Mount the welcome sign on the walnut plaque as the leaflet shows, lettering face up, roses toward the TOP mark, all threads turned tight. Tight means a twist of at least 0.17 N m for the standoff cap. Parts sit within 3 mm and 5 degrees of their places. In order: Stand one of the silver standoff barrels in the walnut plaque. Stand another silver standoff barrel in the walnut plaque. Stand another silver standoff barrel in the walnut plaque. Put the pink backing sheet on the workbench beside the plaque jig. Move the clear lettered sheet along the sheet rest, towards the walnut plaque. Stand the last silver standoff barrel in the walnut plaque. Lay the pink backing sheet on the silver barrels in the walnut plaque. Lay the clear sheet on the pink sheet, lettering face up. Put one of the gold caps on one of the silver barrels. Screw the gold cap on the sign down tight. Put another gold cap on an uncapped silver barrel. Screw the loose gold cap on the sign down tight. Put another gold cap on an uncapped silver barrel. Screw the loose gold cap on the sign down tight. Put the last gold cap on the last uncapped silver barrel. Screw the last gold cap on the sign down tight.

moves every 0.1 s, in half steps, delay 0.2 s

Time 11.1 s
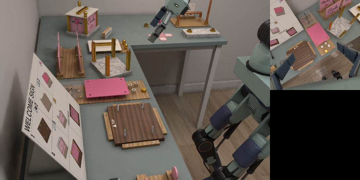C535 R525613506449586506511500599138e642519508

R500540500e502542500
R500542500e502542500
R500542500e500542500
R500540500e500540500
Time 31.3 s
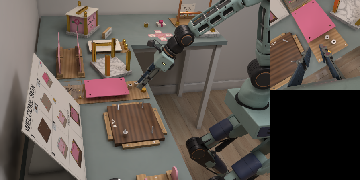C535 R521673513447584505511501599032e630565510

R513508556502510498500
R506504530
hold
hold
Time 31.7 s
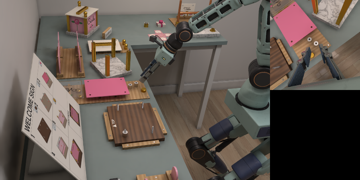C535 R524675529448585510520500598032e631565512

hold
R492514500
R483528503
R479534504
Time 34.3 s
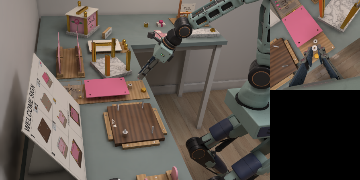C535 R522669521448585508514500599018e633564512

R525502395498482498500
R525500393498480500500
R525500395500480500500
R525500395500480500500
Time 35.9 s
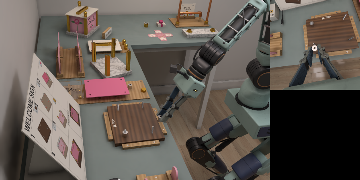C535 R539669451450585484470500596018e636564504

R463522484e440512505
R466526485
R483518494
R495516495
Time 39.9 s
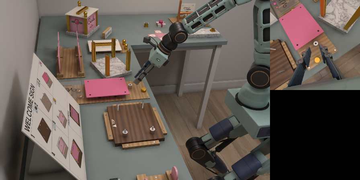C535 R517675525448585508516500599032e626566517

R502500498
R500502500
R492514500
R484526501
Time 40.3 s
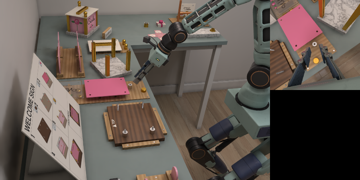C535 R517675525448585509516500599032e626566517

R481534502
R483532503
R483530503
R485524501
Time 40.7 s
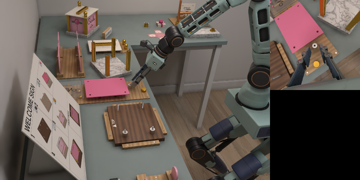C535 R514680526448585509516500599032e620568519

R492514500
hold
hold
R502500500500500500476
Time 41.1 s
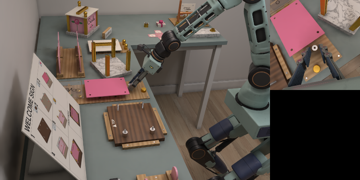C535 R511685526448585509516500599032e615570519

hold
hold
hold
hold
hold
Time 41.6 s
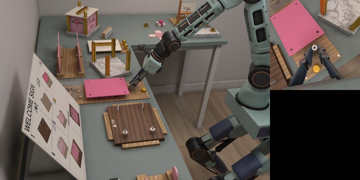C535 R511685526448585509516500599018e615570519

hold
hold
R502470500
R505442497
R516426481500498500500
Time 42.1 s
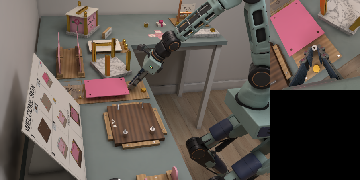C535 R511685526448585509516500599017e615570519

R525428460500496500500
R536452436500492500500
R540482417500490500500
R544498407500488500500
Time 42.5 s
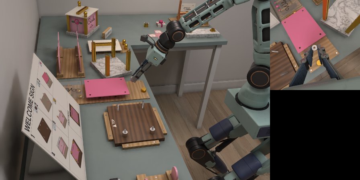C535 R515671522447585508515500599017e626566517

R544500409498488500500
R544500411498488500500
R541502415498490498500
R534502429500492498500
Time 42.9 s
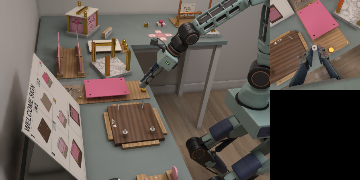C535 R523669505446584505508499600017e636564510

R522502454500494500500
R512500474498496500500
hold
hold
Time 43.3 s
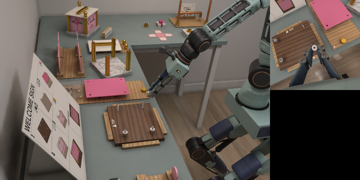C535 R531669489447585501501499600017e641563506

hold
R476510497
R457518493
R460522494
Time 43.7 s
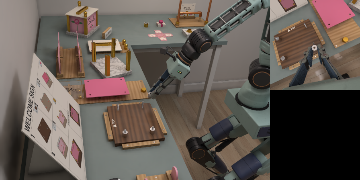C535 R532669487447585500500500600017e641563506

R480518496
R494518499
R498518500
R500512500
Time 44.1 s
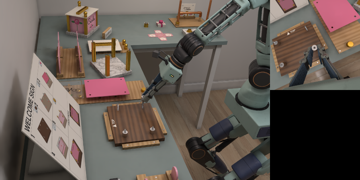C535 R525673486447585500500500600017e631565509

hold
hold
hold
R500514500
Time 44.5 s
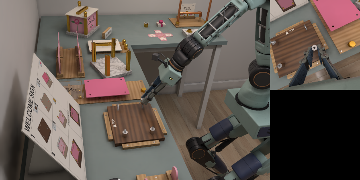C535 R524675486447585500500500600017e629565510

R500528500
R500534500
R500526500
R500516500
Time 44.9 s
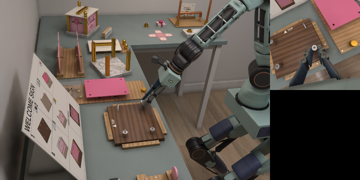C535 R524679486447585500500500600017e627566510

hold
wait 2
R500500500500500500514
hold
hold
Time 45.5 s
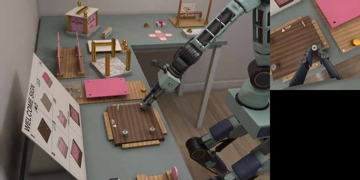C535 R524682486447585500500500600017e624566510

hold
hold
hold
R500494502500502502500
R498472510492514507500
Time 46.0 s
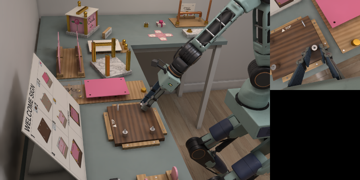C535 R524682486447585500500500600031e624566510

R496450520481530510500
R491446531465550511500
R490456537451564510492
R490468539441576506500
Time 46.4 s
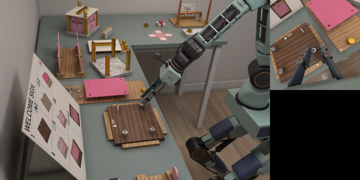C535 R524675489442582500515510598031e629565509

R490476539436580505500
R488484536434582504500
R491492533432582504500
R491496531432580504500
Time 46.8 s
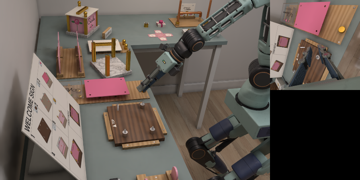C535 R522669496438579499557545569023e636564509

R491496533432578504500
R492496529432580504500
R494500527430580503500
R495502523430580503500
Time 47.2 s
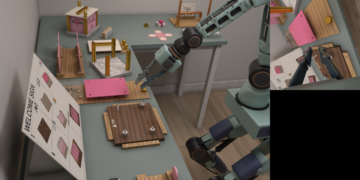C535 R519667504434575497575565486023e637564509

R495502525430578503500
R493502521429580505500
R493504523431578506500
R493504521431578506500
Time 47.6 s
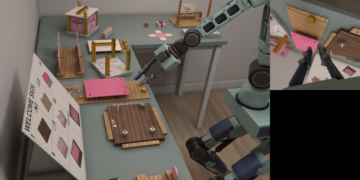C535 R518667509430572498542539418023e636564510

R495506522429580505500
R496506518431578508500
R496506518430580510500
R496506518430580510500
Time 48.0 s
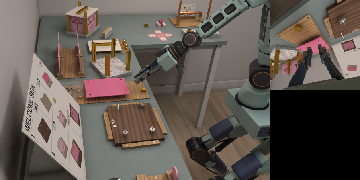C535 R517668514428569504485490402023e635564510

R497506516430580510500
R495506515433580508500
R495506515433578508500
R497506514441570508500
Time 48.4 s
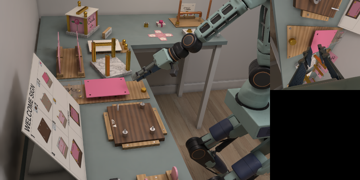C535 R516670517427568512439444444023e633564511

R499506512451558508500
R498504508462544506500
R498502508475528503500
R499500504487514501500
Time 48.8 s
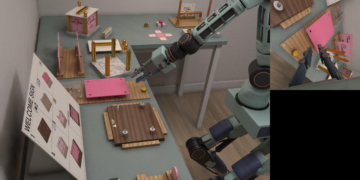C535 R515671520431570518430429506023e630565511

hold
hold
R500506500507502506500
R498512500512504513500
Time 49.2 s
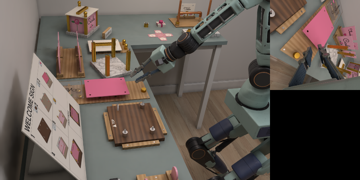C535 R515671521432571518432429519023e629565511

R493512496513504517500
R492514498514504519500
R490518498521506527500
R489522496524506532500
